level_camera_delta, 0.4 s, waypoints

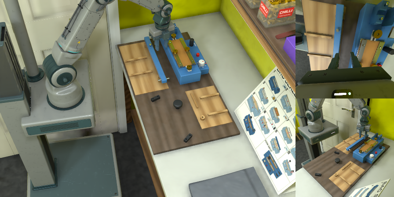R 60 1270 1412, 0 100 0, 88 0 48, 36. Camera 1383, 0 76 65, 100 0 0

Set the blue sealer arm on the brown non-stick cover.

R469533486500527501499
